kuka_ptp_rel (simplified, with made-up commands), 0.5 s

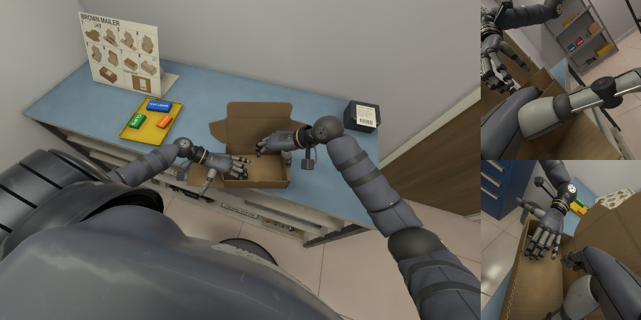R joints 43 13 -57 91 65 -73 -36, 452 70 906, -1 2 -100, -4 100 2, 95, tips 15 -8 124, 21 102 125, 4 102 126, -12 102 122, -28 101 104. L joints -6 41 -18 93 104 -59 -91, 368 193 792, 9 -42 -91, -18 89 -42, 84, tips 122 -2 32, 21 -99 126, 4 -103 126, -12 -99 122, -40 -123 85. Torso joints 771. Base. Head 26 60. Camera 108 29 1466, 45 22 -87, 44 -90 0

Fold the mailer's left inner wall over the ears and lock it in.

R: PTP_REL {A1 -7.18, A2 -1.18, A3 -3.10, A4 -4.65, A5 -12.92, A6 10.20, A7 8.39}
R: GRIP(95.4)
R: SET_little({little_x 0.0, little_y 1.7, little_z -0.3})
L: GRIP(82.8)
L: SET_index({index_x 4.1, index_y -1.8, index_z -0.9})
L: SET_middle({middle_x -1.6, middle_y -2.2, middle_z -1.5})
